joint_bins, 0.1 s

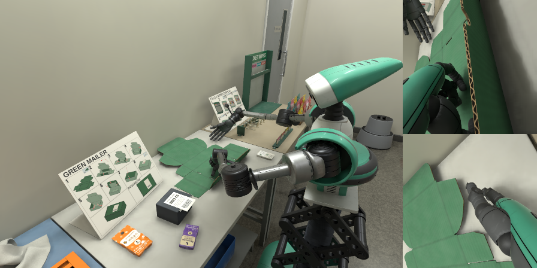R joints 67 35 -46 32 107 -67 42, 674 -279 86, 4 97 -24, 69 -21 -69, 28, tips 60 101 75, 26 139 101, 5 148 107, -15 133 109, -37 119 90. L joints 80 36 -95 93 70 -35 -22, 537 22 1, 34 6 -94, -21 98 -1, 29, tips 16 -16 107, 16 -78 107, 6 -44 74, -10 -40 66, -22 -39 59. Torso joints 266. Base. Camera 54 990 758, 46 -78 -43, -86 -50 -1

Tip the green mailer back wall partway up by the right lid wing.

128 128 128 129 128 128 128 41 127 123 133 129 120 135 128 98 142 128 115 136 127 126 130 128 128 128 128 128 128 128 86 128 128 128 128 128 129 128 128 128 128 128 128 128 128 128 128 128 128 128
